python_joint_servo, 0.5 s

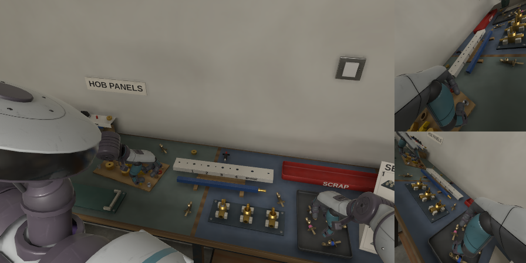R joints 110 66 -118 99 113 -26 -30, 689 -323 97, 3 12 -99, 70 70 11, 28, tips 21 24 153, 22 91 155, 9 54 93. L joints 58 75 -66 122 42 -47 44, 573 326 45, 0 0 -100, -96 26 0, 12, tips 24 -35 133, 26 -81 135, 9 -54 93. Torso joints 525. Base. Camera -62 -386 954, 66 47 -59, 56 -83 -3
right.servo_j([1.928, 1.157, -2.058, 1.736, 1.978, -0.457, -0.522])
right.gripper.move(0.028)
right.move_thumb(0.021, 0.024, 0.153)
right.move_index(0.022, 0.091, 0.155)
right.move_middle(0.009, 0.054, 0.093)
left.servo_j([1.006, 1.317, -1.148, 2.135, 0.731, -0.817, 0.775])
left.gripper.move(0.012)
left.move_thumb(0.024, -0.035, 0.133)
left.move_index(0.026, -0.081, 0.135)
left.move_middle(0.009, -0.054, 0.093)
torso.move(0.525)
base.move(0.000, 0.000, 0.000)

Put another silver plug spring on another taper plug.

right.gripper.move(0.027)
right.move_thumb(0.021, 0.025, 0.153)
right.move_middle(0.009, 0.055, 0.093)
left.servo_j([0.988, 1.304, -1.153, 2.125, 0.701, -0.808, 0.790])
left.move_index(0.026, -0.082, 0.135)
